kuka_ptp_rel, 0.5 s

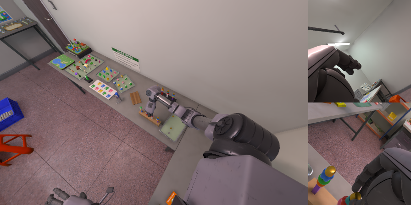R joints 13 24 79 59 -102 -101, 410 -348 164, 0 0 -100, -21 98 0, 11, tips 15 33 125, 22 60 126, 5 59 125, -11 40 66, -27 38 59. L joints -26 8 136 136 31 -134, 443 257 384, 75 26 -61, -59 -17 -79, 96, tips 15 12 123, 26 -105 124, 5 -106 125, -16 -106 122, -40 -102 103. Torso joints 666. Base. Camera 197 -56 983, 28 -42 -87, -83 -55 0

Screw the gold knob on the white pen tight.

R: GRIP(0.0)
R: SET_thumb({thumb_x 1.2, thumb_y 12.8, thumb_z -5.5})
R: SET_index({index_x -0.4, index_y -4.3, index_z -2.6})
R: SET_middle({middle_x 0.0, middle_y -4.0, middle_z -2.8})
R: SET_ring({ring_x 0.1, ring_y 0.0, ring_z -2.3})
R: SET_little({little_x 0.1, little_y 0.1, little_z -1.9})
